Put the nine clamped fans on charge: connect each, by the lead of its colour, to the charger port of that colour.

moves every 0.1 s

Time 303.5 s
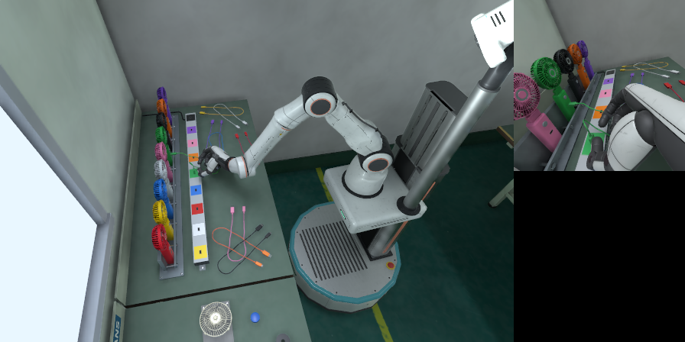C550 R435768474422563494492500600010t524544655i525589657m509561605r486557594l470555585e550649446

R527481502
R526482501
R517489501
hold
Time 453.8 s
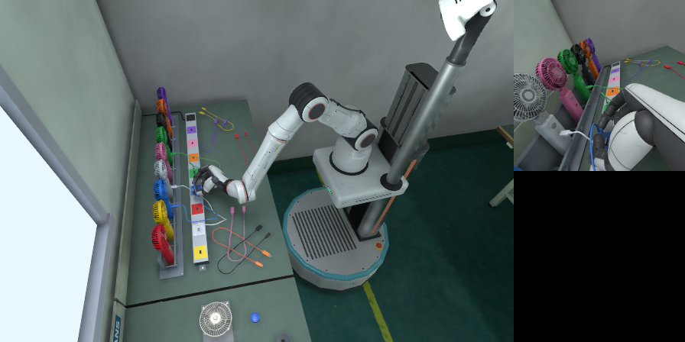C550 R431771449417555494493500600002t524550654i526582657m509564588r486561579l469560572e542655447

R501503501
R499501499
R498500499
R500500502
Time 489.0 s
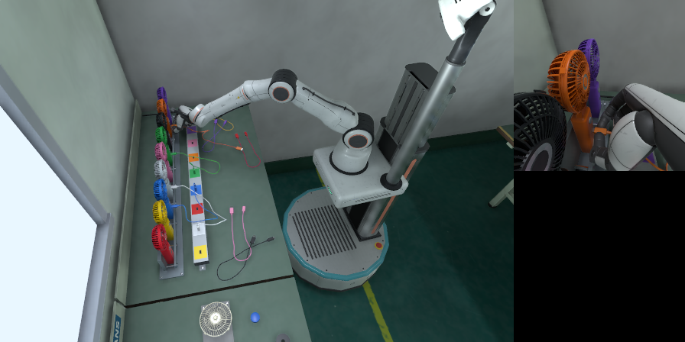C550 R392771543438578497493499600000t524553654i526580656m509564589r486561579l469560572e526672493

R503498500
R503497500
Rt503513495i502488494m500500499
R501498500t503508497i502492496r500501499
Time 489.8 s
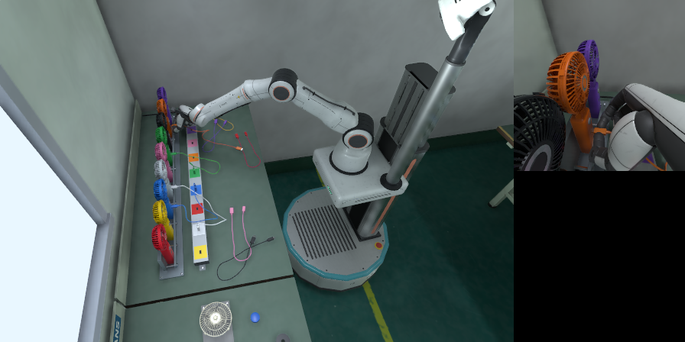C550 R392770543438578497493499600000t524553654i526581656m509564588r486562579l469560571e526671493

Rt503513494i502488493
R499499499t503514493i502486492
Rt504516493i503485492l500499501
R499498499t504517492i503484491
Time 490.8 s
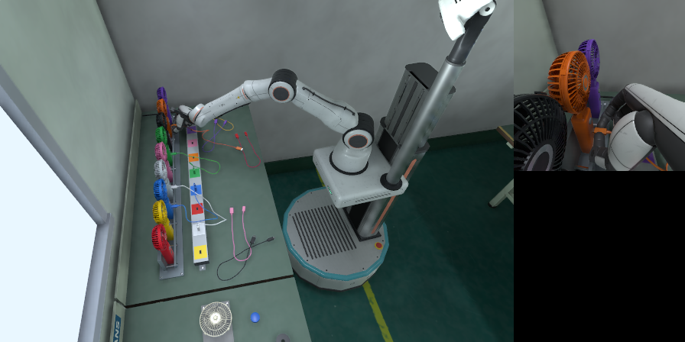C550 R392770543438578497493499600000t524554653i526580656m509564589r485562579l468559572e526672493

R496497498
R496497498t506524487
R495497498
R495497497
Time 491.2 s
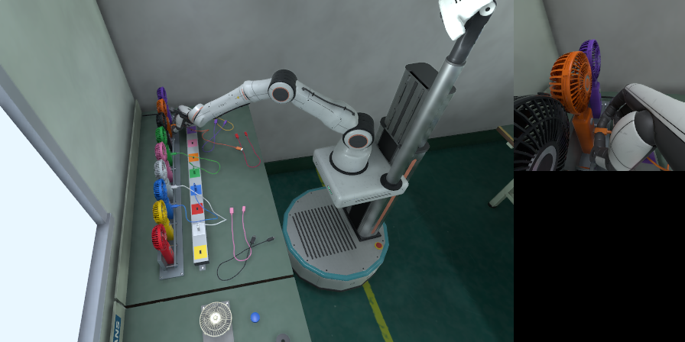C550 R391770543438578497493499600000t523554653i526580655m509564589r485562579l468559572e525673493

R495497497
R494497497
R493497497
R492497497t506524487
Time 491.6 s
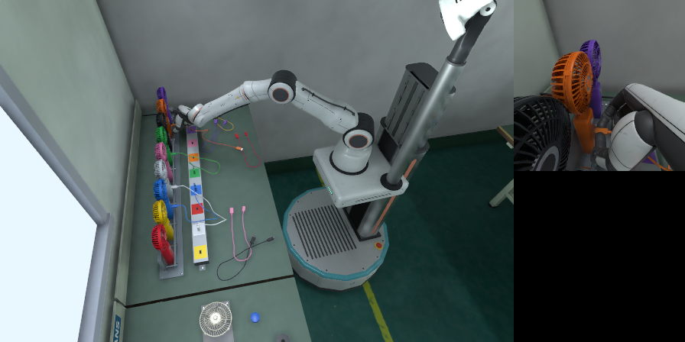C550 R391770543438578497493499600000t522554653i526580655m509564589r485562579l468559572e525673493

hold
hold
R494498497
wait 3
R493498497
R492498496
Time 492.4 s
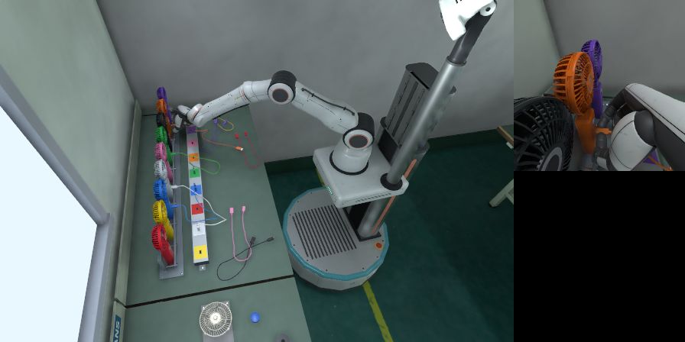C550 R390770542437578497494499600000t520554652i526581655m509564589r485562579l468559572e525674493

R492498496
R492498496
hold
hold
R492498496500502500500t508523488
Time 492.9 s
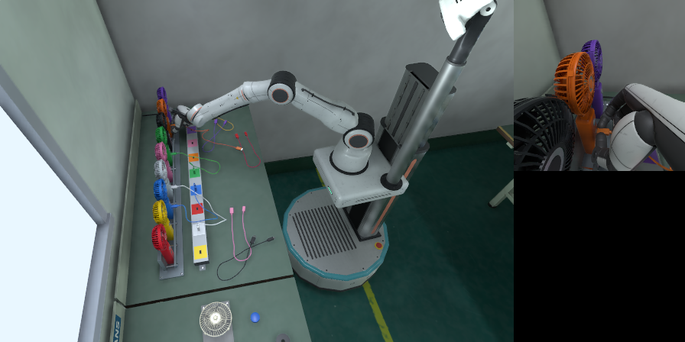C550 R390770542437578497494499600000t520554652i526581655m509564589r485562579l468559572e525674493

R492498495500504500500t507522489i504478488
R492498495500504500500
R491497495500502500500
R491497495
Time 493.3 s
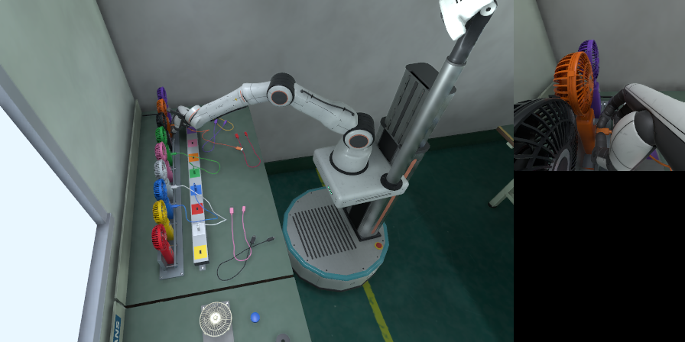C550 R390770542437578500500499600000t521554653i527581655m509564589r485562579l468559572e524675491

hold
hold
R495497496t506518491i502481490m500500501r500499501l501499501
R499497497t505508496i501491495m500498507r500497506l501498505
R499496497t503495501i497503500m500501510r501497511l501497509
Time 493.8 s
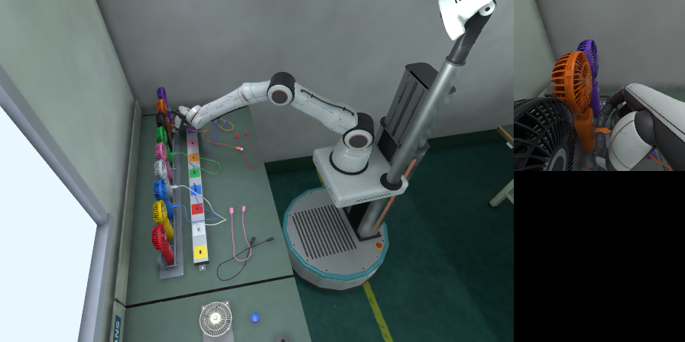C550 R390770542437578500500500600000t522554653i529581656m509563593r485559583l469558575e524674492

Rt502491502i495508501m500499513r500497512l501498507
R500496497t502490502i497508501m500499510
R500496497t503489503i498506501r500499504l501500502
R501494497t504491503i500501500r500500503l501500502
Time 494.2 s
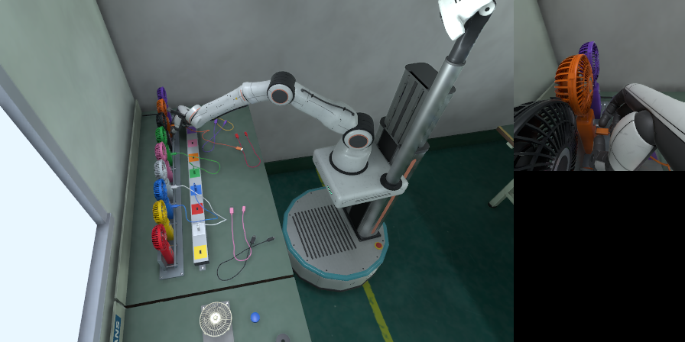C550 R390769542437578500499499600009t522546653i525590657m509562605r486557593l469556581e524674491

R502491497t504492503m500500501r500500502l501500502
R505486497t504494502r500500501l500500502
R510483498t502499501l500500502
R520480500t499504499
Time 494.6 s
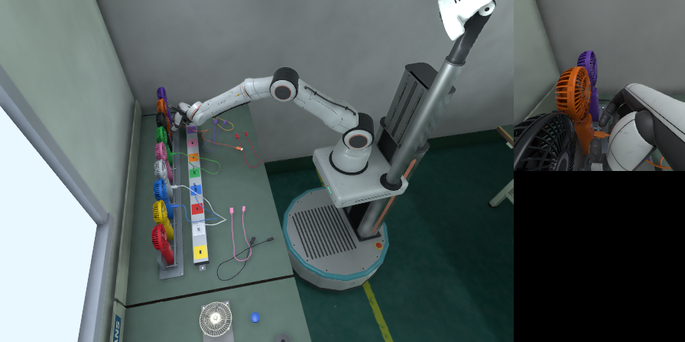C550 R394763541437578500499499600014t526540656i525589657m509562605r486557594l469556584e527669491

R528478501l501499501
R534480503t499504499
R535485504
R523492503
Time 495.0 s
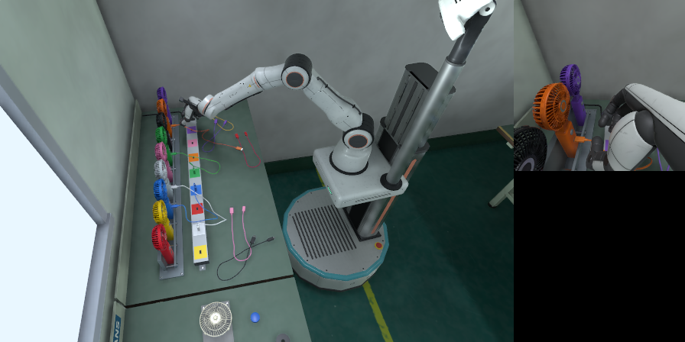C550 R407756543437578500499499600010t525545655i525589657m509562605r486557595l470555585e537656490

R508498500
hold
R501499500
hold
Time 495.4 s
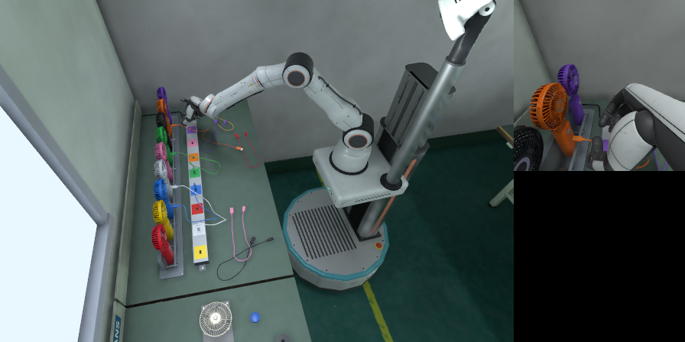C550 R408756543437578500499499600010t525545655i525589657m509562605r486557595l470555585e538654490

hold
hold
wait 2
R493505500500499497500t500499499i500498499r500500499
R484512500501498494500t500503498i501495498m500500498r500501497l500501498
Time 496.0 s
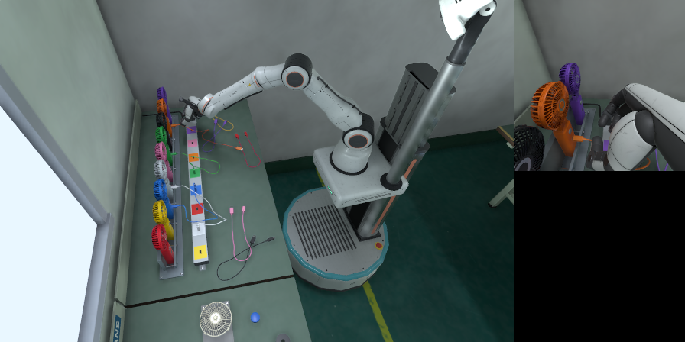C550 R406758543440580500498499600009t525545654i525588656m509562605r486557594l470555584e537656491

R480516500501498493500t500500499i500498499m500501500r500500499l500501500
R480514500501497493500t500505499i501495498m500500498r500501498l500501498
R481513500500497493500t499500501i499501501m500500501r500500501l500500501
R482513499500498494500
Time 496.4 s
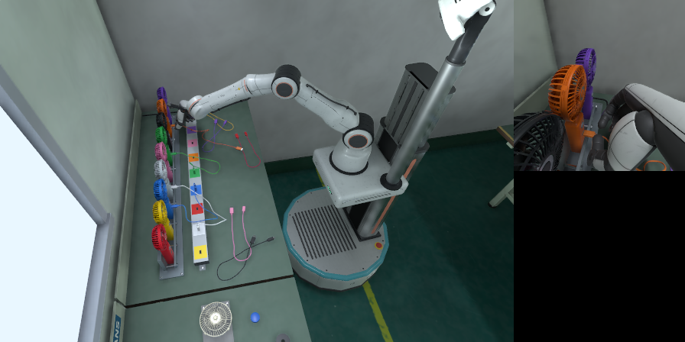C550 R397765543450586498494499600005t525547654i525586656m509562604r486557593l469556583e528667492

R487513499
R493511500501499500500
R498507501
R500504500
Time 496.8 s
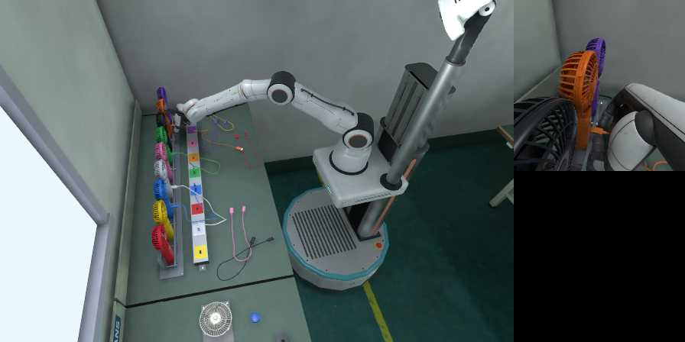C550 R394770543451587498492498600007t524546654i525587656m509562605r486557594l469556584e525674492

R501502500
hold
hold
Rt500503500i500497500
Rt500505500i500495500
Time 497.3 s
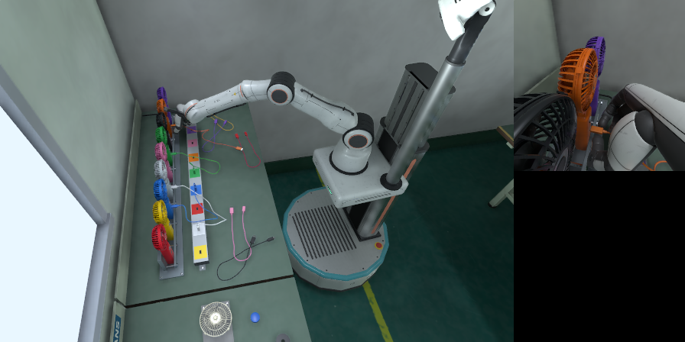C550 R394771543451587498493498600006t524547654i525587657m509562605r486557594l469556584e524674492

hold
Rt500503500i500495500
Rt500502501i501495500
Rt500498500i500499499
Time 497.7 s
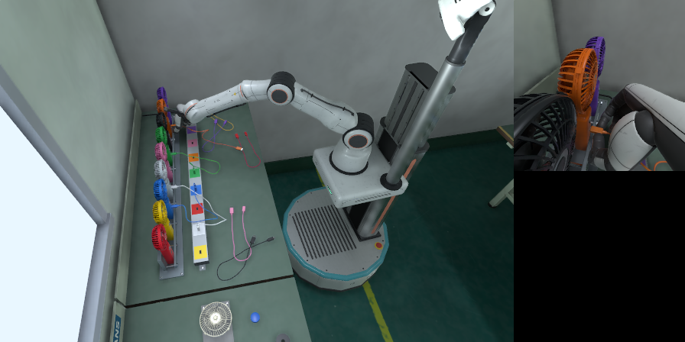C550 R394771543451587498493498600000t524551654i525582657m509562605r486557594l469556584e524674492

Rt501506496i501492495m500500498r500500498l501500499
Rt502515492i503485491m500500495r500500496l501501496
Rt503522489i504479488r500500496
R500498499t503520490i504481489m500500495r500500496l501501496
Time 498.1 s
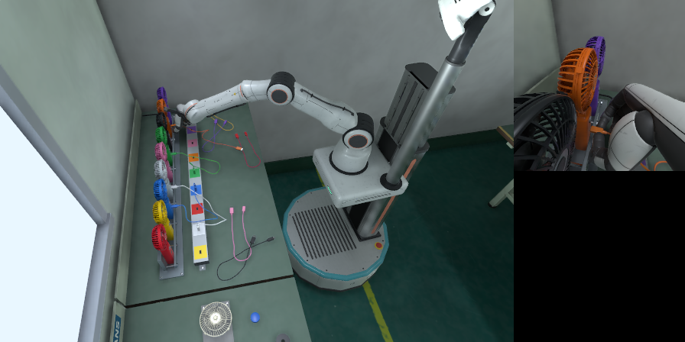C550 R394771543451587498493498600000t525553653i527580656m509562601r486557590l470557581e524674492

R499498499t503521489i504479488m500500496r500500496l501501497
R498498499500500500500t503520490m500500496r500500496l501501497
R497498499m500500496r500501496l500501497
R496498498m500500496r500501496l500501497
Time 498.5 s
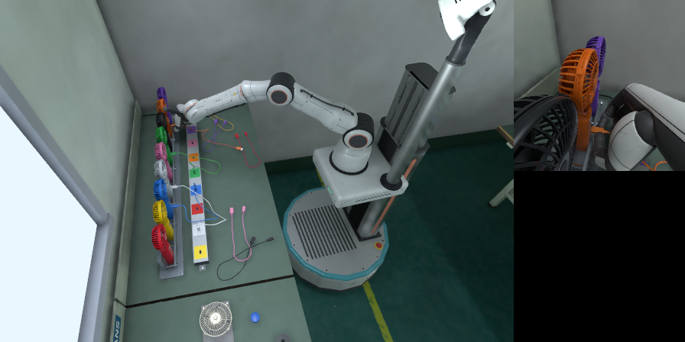C550 R393771543451587498493498600000t523553653i526580656m509562596r486557586l470558577e524675492

R496499497m500500496r500501496l500501497
R495499497m500501496r499501496l500501497
R495498497
R495498497m500502498r499502498l500500498
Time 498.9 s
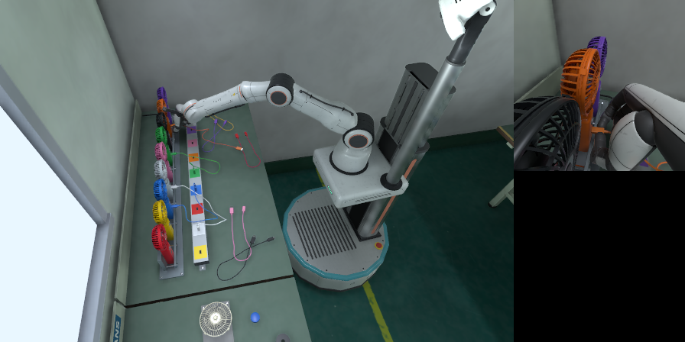C550 R392771543451587498493498600000t522554652i526580656m509563591r486559581l469559573e524676493

R494498496
hold
Rt507519491m500500499r500502499
hold
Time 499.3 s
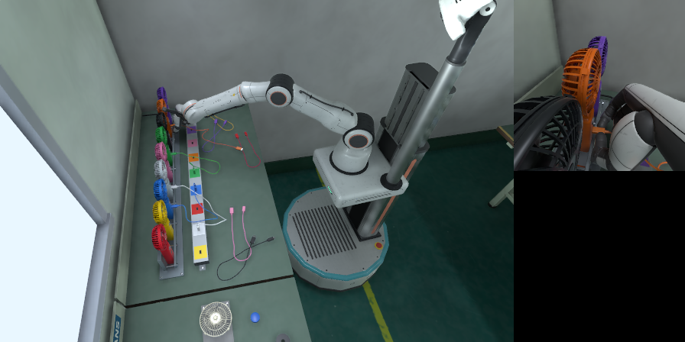C550 R392771543451587498493498600000t521554652i526580656m509564590r486560580l469559572e523677492

hold
R498497497t503510496i502489495r499500500
R501497497t499500500i500499500m500500501r500499500
R501498498t500499500i500501500
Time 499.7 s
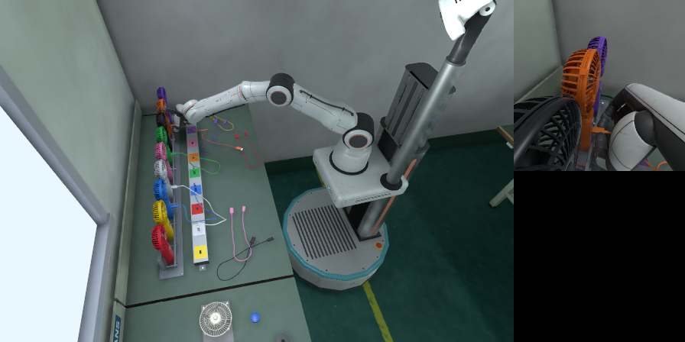C550 R392771543450587498493498600000t521553653i526581657m509564589r485561580l469559572e524676492

R501498498t500498499i500501499
Rt500498499i500501499
R501496499t500497500i500501499
R502494499t501495501i499505499m500499506r500500504l501498505
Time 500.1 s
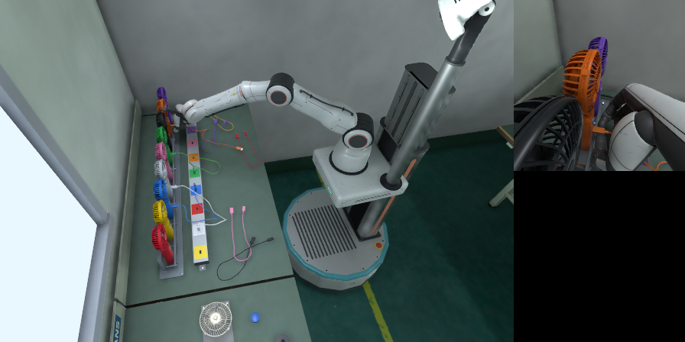C550 R392770542451587498493498600002t521551652i525584656m509564590r486560580l469559572e524676492

R504491499t502495502i499505500m500499508r500498505l500498504
R507487499t503496502m500500508r500496507l501498508
R511483500m500500508r500498508
R520479502m500500503l501500503
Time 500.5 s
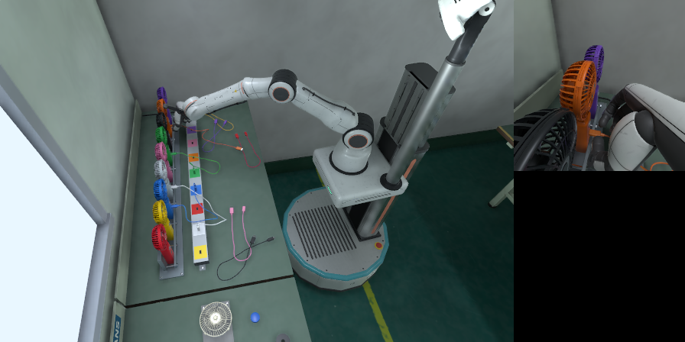C550 R395765542451587498493498600010t524545654i525589656m509563599r486557588l469556580e526670492

R528478503i500499500m499500503r500501505l500500502
R534479504m499500503r500500503l500500502
R534485504r500500503
R523492503m500500503l501500502
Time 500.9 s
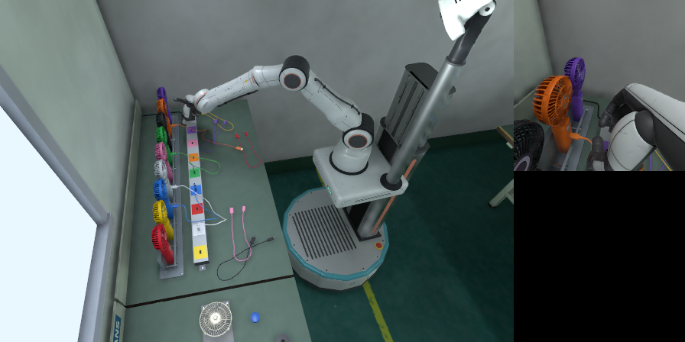C550 R408757544450587498493498600009t524545654i525589657m509562603r486557593l469556582e536656492

Rm500500502
Rl501499502
Rm500500501
R502497500
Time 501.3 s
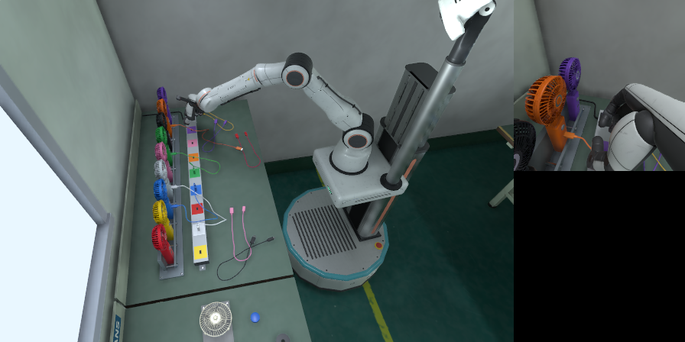C550 R410757545451587498493498600009t524545654i525589657m509562605r486557594l470555584e537655492

R506490498
R512483495
R524483490499502499500
R535488486499503497500
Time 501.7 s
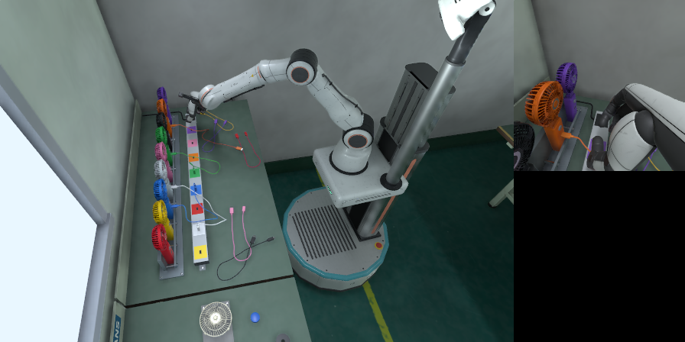C550 R416751543451587498494499600009t524545654i525589657m509562605r486557594l470555585e542650490

R541496483498505495500
R543501481498507493500
R543506481497508491500
R544509481497508491500
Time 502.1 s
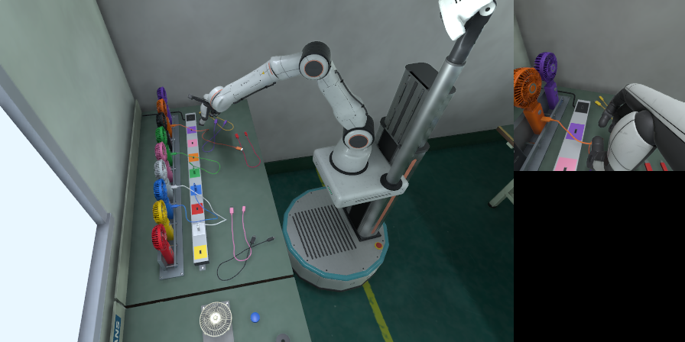C550 R432751536457590500502501600009t524545654i525589657m509562605r486557594l470555585e551642486

R544511482497508491500
R543512483497508491500
R542514482497508491500
R542516482497508491500
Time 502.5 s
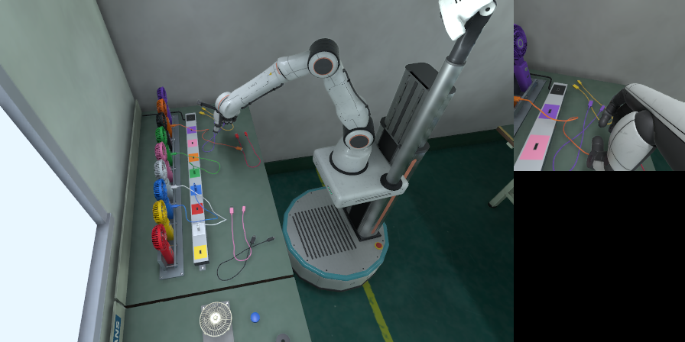C550 R454757528469595502517504599009t524545654i525589657m509562605r486557594l470555585e557638482

R541518483496508491500
R540520483496508491500
R539522484497507491500
R537524485497507492500
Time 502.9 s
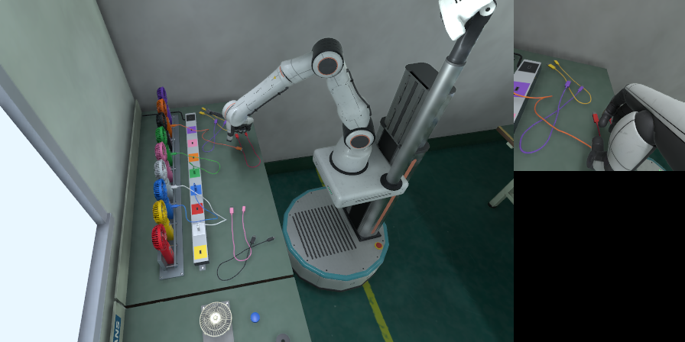C550 R470765522479598501528505596009t524545654i525589657m509562605r486557594l470555585e559636480

R531525487498505494500
R524525490
R516523494499501498500
R509519497
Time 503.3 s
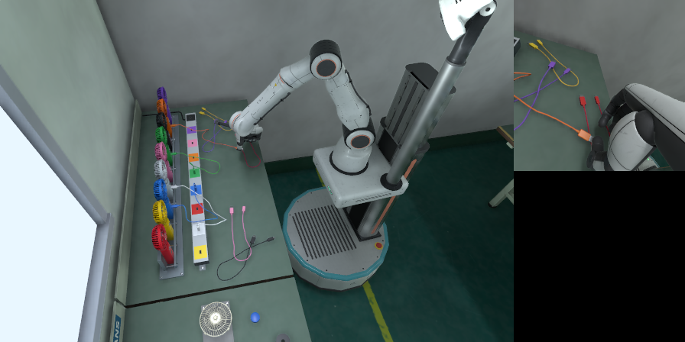C550 R483777517486599500534505594009t524545654i525589657m509562605r486557594l470555585e557638479

R504510498
hold
R501499500
hold
hold
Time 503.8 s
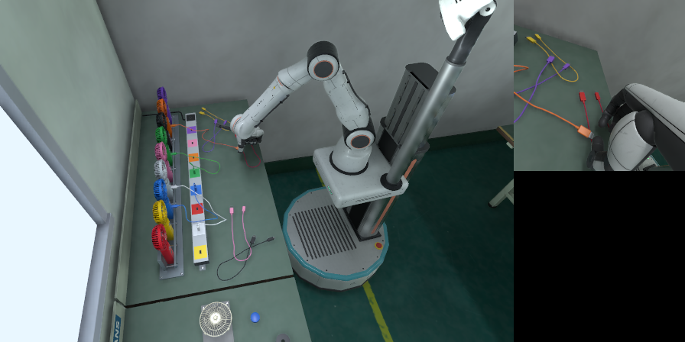C550 R484780516486599499534505594009t524545654i525589657m509562605r486557594l470555585e555638479

hold
hold
R500500500
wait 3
R495502502502495496500
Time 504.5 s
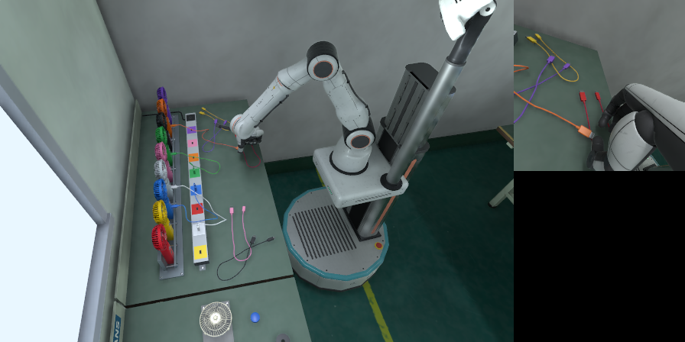C550 R484780516486599499534505594009t524545654i525589657m509562605r486557594l470555585e555639479

R489505504504489491500
R485507505504487490500
R486507505504488491500
R491508504503493495500
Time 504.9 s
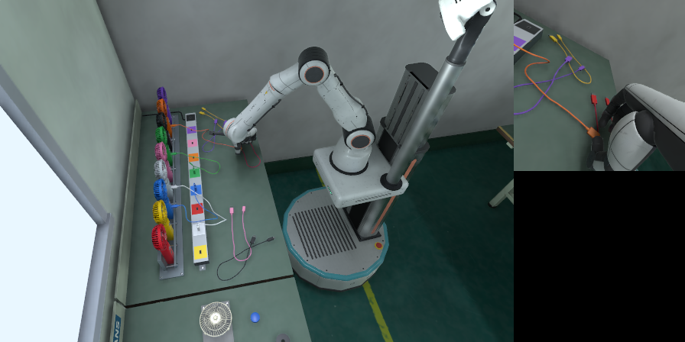C550 R478783519500600504517496598009t524545654i525589657m509562605r486557594l470555585e548644479

R495510503
R498508502
R500504500
R501501500500500500500
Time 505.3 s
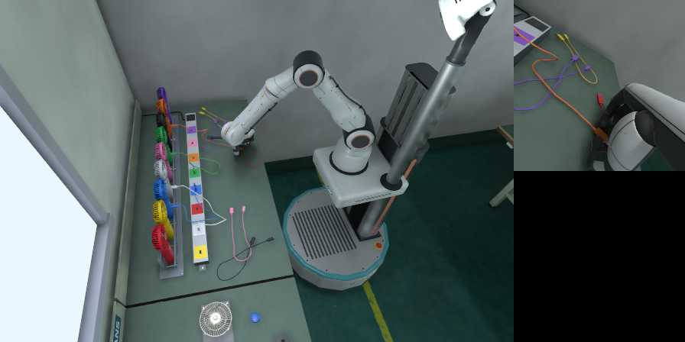C550 R477786519502600505515495599009t524546654i525589657m509562605r486557594l470555585e544646479

hold
Ri500499500
Rt500501501i500497500
Rt500504501i500495500
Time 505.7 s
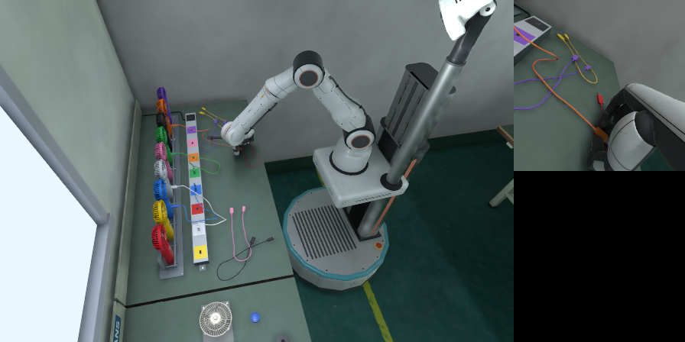C550 R477786519502600505515495599008t524546654i525588657m509562605r486557594l470555585e544646479

hold
Ri501495500
Rt501503500i501495500
Rt500499499i500499499
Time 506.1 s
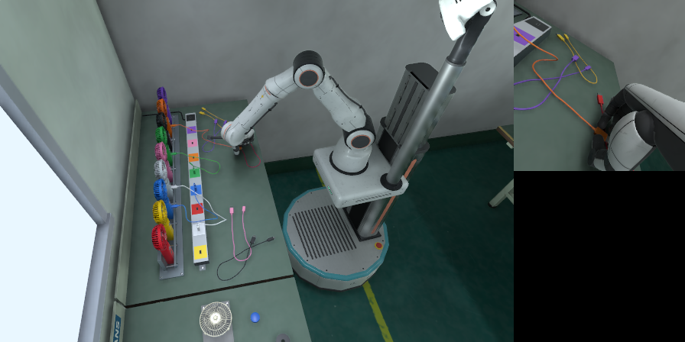C550 R477786519502600505515495599003t524549655i525584657m509562605r486557594l470555585e544646479

R501500500t501500499i500499499m500500497r500500497l500501497
R501497500m500500495r500500496l500500496
R501492500t500502500i500497500r500500496
R501487500m500500496r500500496l500501497
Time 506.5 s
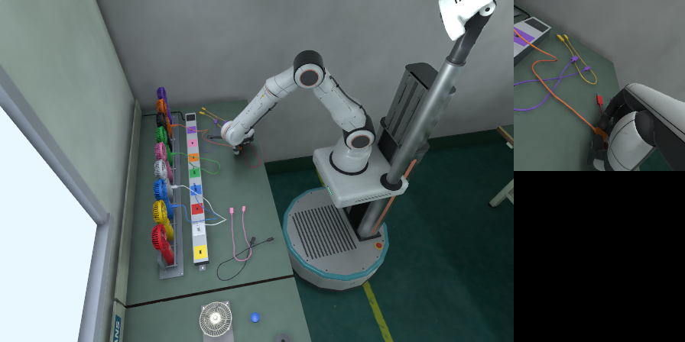C550 R477785519502600505515495599003t524548654i526583656m509562601r486557590l470556581e545646479

R501485500m500500496r500501496l501501497
R501490500t501503499
hold
Rr499501499l500500499
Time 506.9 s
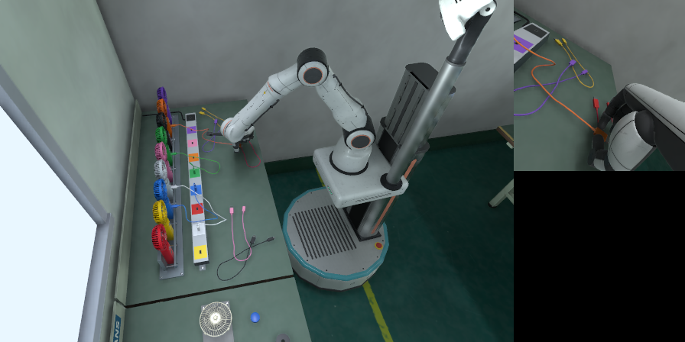C550 R477781519502600505515495599003t524549654i525583657m509562597r486558587l470557578e547644479

hold
R500498500
R497489500
R492479500500499501500
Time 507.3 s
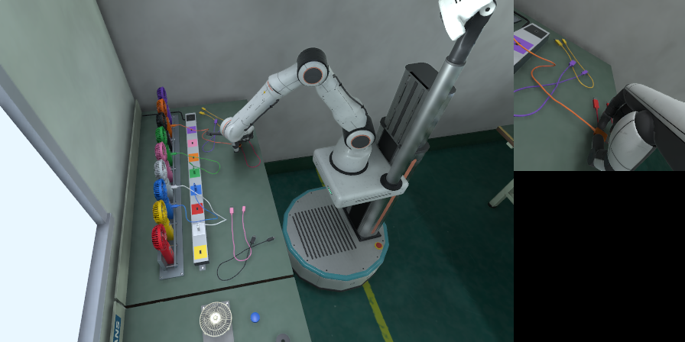C550 R477780519502600505515495599003t524549654i525583657m509562597r486558586l469557578e548644479

R482475499500496502500
R472477498500494503500
R464481498500492505500
R462486498500491505500
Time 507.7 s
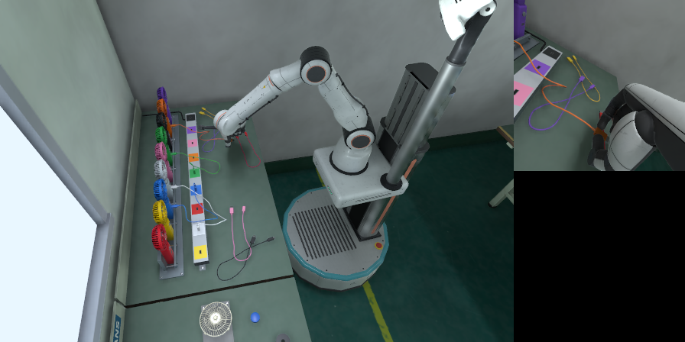C550 R464770519497600505507495600003t524549654i525583657m509562597r486558586l469557578e549642478

R460491498500491505500
R459496498501491506500
R460502498501491506500
R462506498500492506500
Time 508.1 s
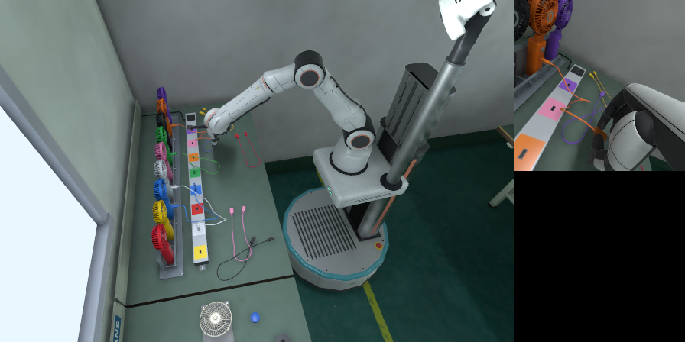C550 R446768517490599505494495600003t524549654i525583657m509562597r486558586l469557578e544647478

R467511498500494506500
R476516499500496505500
R485517499500497503500
R493516500
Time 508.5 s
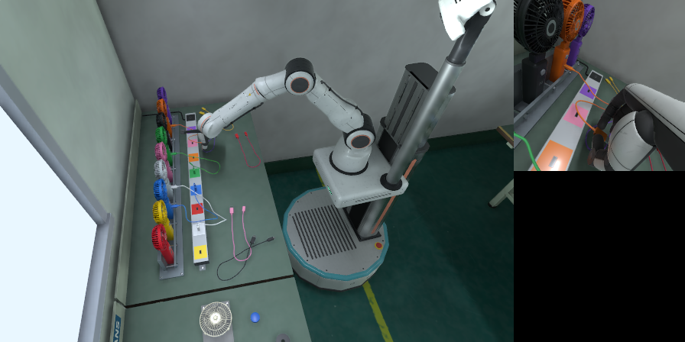C550 R434774517485599503487495599003t524549654i525583657m509562597r486558586l469557578e537653479

R499509500
hold
hold
R501500500
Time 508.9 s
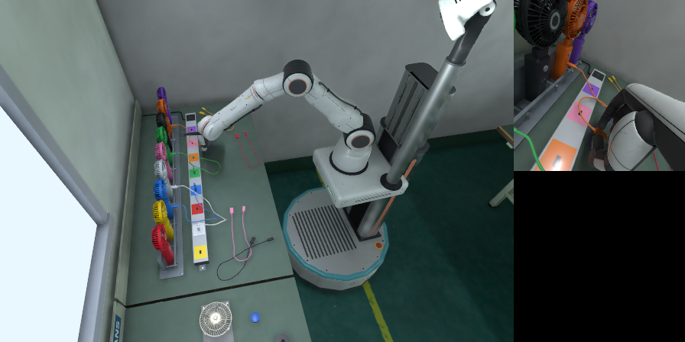C550 R433777517484599503487495599003t524549654i525583657m509562597r486558586l469557578e536654479

R500500499
R496503497
R493506496
R495506497
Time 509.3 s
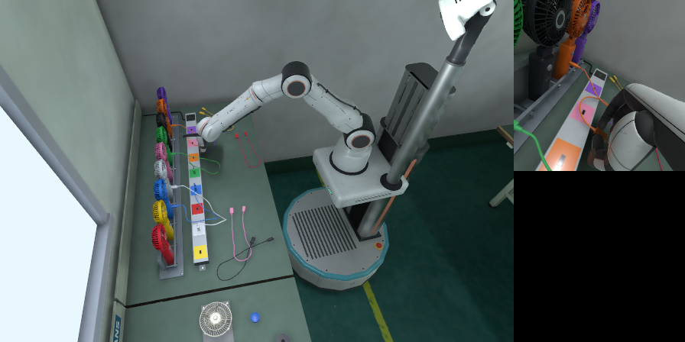C550 R431778516484599503487495599003t524549654i525583657m509562597r486558586l469557578e534656479

R499504498
R501504499
R501505500i500497498
R500502500
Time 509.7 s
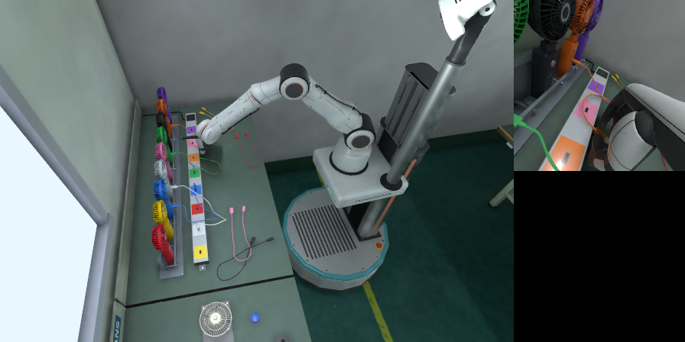C550 R431781515484599503487495599002t524549654i525583657m509562597r486558586l469557578e533658478

R498499500
R499500500
R500503500
R501504500
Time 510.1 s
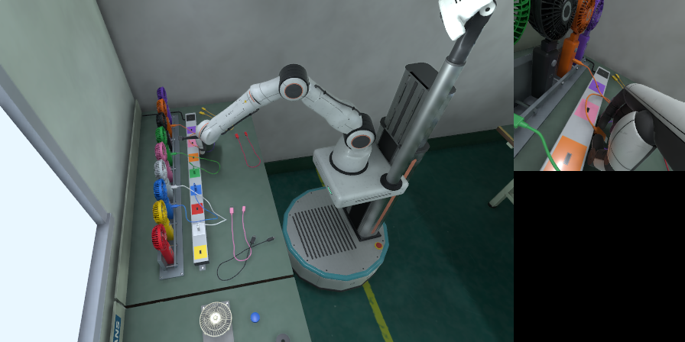C550 R430781515484599503487495599002t524549654i526582656m509562597r486558586l469557578e533659478

R501503500
hold
hold
hold
Rt500501500i500499500
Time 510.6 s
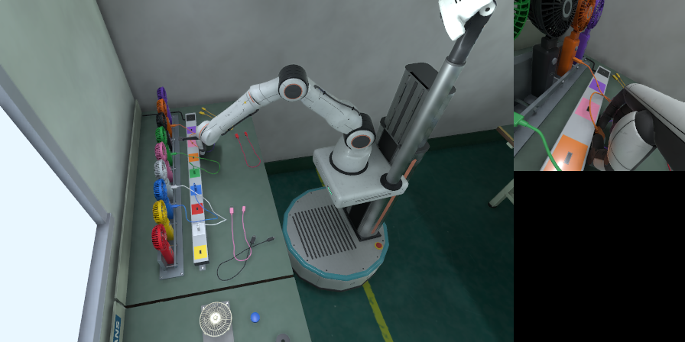C550 R430782515484599503487495599002t525549654i526582656m509562597r486558586l469557578e532659478

R500500500t500500499i500499500
Rt500499500i500501500
Rt500498500i500502500
hold
